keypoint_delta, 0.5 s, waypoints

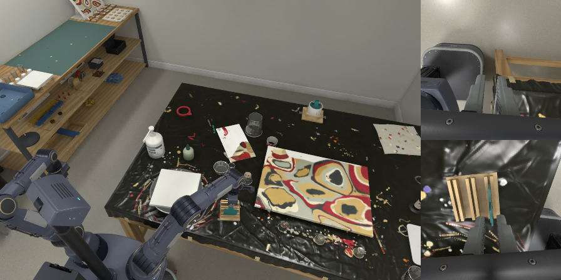R 101 1281 737, 0 100 0, -5 0 -100, 16. L -756 1219 816, 0 100 0, 29 0 96, 16. Base. Camera 1441, 0 74 68, 100 1 0

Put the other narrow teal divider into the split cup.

R496544499501500501502500501 L500500500500500500500500500 B500500500
